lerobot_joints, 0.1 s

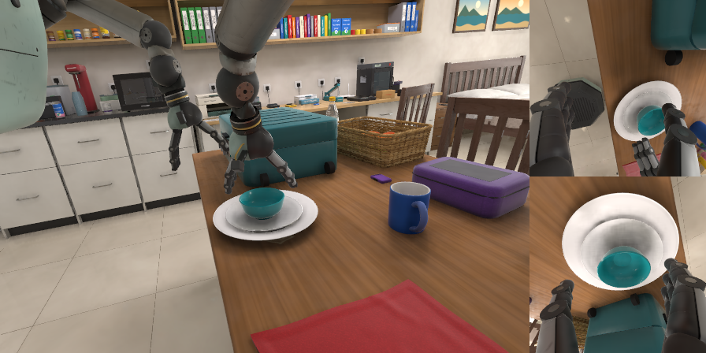R joints 87 -11 -104 87 -60 -15 35, 435 230 123, 18 30 -94, -87 50 -1, 126, tips 0 -75 145, 23 74 147, 0 74 146, -23 74 147. L joints 27 110 -52 139 -50 -9 -67, 318 431 157, 20 -4 -98, 96 -17 21, 126, tips 0 76 144, 23 -74 147, 0 -74 147, -23 -74 147. Torso joints 739. Camera 291 -343 355, 25 90 -35, 95 -29 -8
{"right_j1.pos": 87.5, "right_j2.pos": -11.0, "right_j3.pos": -103.6, "right_j4.pos": 86.9, "right_j5.pos": -60.1, "right_j6.pos": -14.6, "right_j7.pos": 35.4, "right_grip.pos": 100, "right_thumb_x.pos": 0.0, "right_thumb_y.pos": -75.5, "right_thumb_z.pos": 144.9, "right_index_x.pos": 23.0, "right_index_y.pos": 73.8, "right_index_z.pos": 146.7, "right_middle_x.pos": 0.0, "right_middle_y.pos": 73.9, "right_middle_z.pos": 146.3, "right_ring_x.pos": -23.0, "right_ring_y.pos": 74.1, "right_ring_z.pos": 146.6, "left_j1.pos": 26.8, "left_j2.pos": 110.4, "left_j3.pos": -51.6, "left_j4.pos": 138.5, "left_j5.pos": -50.1, "left_j6.pos": -9.2, "left_j7.pos": -67.3, "left_grip.pos": 100, "left_thumb_x.pos": 0.0, "left_thumb_y.pos": 76.1, "left_thumb_z.pos": 144.4, "left_index_x.pos": 23.0, "left_index_y.pos": -74.2, "left_index_z.pos": 146.7, "left_middle_x.pos": 0.0, "left_middle_y.pos": -74.2, "left_middle_z.pos": 146.9, "left_ring_x.pos": -23.0, "left_ring_y.pos": -74.1, "left_ring_z.pos": 146.7, "t1.pos": 739.1}

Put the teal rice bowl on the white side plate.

{"right_j1.pos": 90.7, "right_j2.pos": -4.4, "right_j3.pos": -102.2, "right_j4.pos": 97.7, "right_j5.pos": -62.2, "right_j6.pos": -14.7, "right_j7.pos": 39.6, "right_grip.pos": 100, "right_thumb_x.pos": 0.0, "right_thumb_y.pos": -75.4, "right_thumb_z.pos": 145.0, "right_index_x.pos": 23.0, "right_index_y.pos": 73.8, "right_index_z.pos": 146.7, "right_middle_x.pos": 0.0, "right_middle_y.pos": 73.7, "right_middle_z.pos": 146.4, "right_ring_x.pos": -23.0, "right_ring_y.pos": 73.9, "right_ring_z.pos": 146.6, "left_j1.pos": 27.0, "left_j2.pos": 110.6, "left_j3.pos": -51.4, "left_j4.pos": 138.6, "left_j5.pos": -50.3, "left_j6.pos": -8.9, "left_j7.pos": -67.2, "left_grip.pos": 100, "left_thumb_x.pos": 0.0, "left_thumb_y.pos": 76.0, "left_thumb_z.pos": 144.5, "left_index_x.pos": 23.0, "left_index_y.pos": -74.1, "left_index_z.pos": 146.8, "left_middle_x.pos": 0.0, "left_middle_y.pos": -74.1, "left_middle_z.pos": 146.9, "left_ring_x.pos": -23.0, "left_ring_y.pos": -74.2, "left_ring_z.pos": 145.9, "t1.pos": 737.3}
